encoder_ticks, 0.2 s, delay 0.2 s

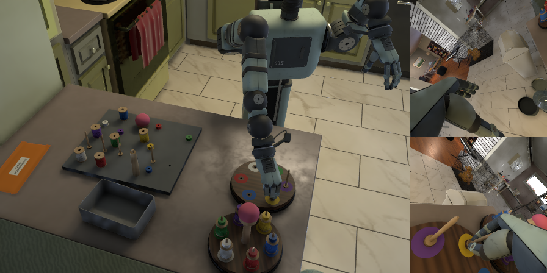R joints 128 -5 -6 80 -11 -5 5, 666 -170 46, 8 6 -100, 99 8 8, 0, tips 12 33 104, 13 48 105, 6 37 60, -8 34 54. L joints 169 22 49 111 67 -28 2, 445 168 280, 0 0 -100, -96 -29 0, 81, tips 13 10 103, 18 -89 104, 3 -89 105, -11 -90 102. Torso joints 718. Base. Camera 1383 -436 910, -75 7 -66, 9 100 0
3504,1994,1977,2963,1918,1987,2102,0,12,33,104,13,48,105,6,37,60,-8,34,54,3974,2304,2603,3316,2807,1735,2069,81,13,10,103,18,-89,104,3,-89,105,-11,-90,102,718,0,0,2048

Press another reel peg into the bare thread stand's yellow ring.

3477,1996,1977,2958,1920,2002,2099,0,12,34,104,13,46,105,5,37,61,-8,34,54,3968,2300,2601,3309,2806,1735,2065,81,13,10,103,18,-89,104,3,-89,105,-11,-90,102,717,0,0,2048
